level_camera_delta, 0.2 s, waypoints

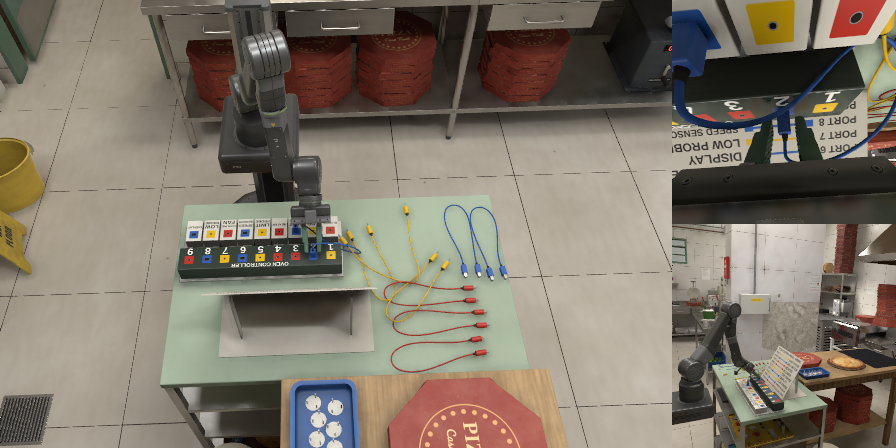R -82 1448 953, 4 70 -71, 100 -1 5, 25. Base. Camera 1536, -1 81 58, 100 1 0

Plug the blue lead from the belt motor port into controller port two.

R501499500499500500500 B500500500
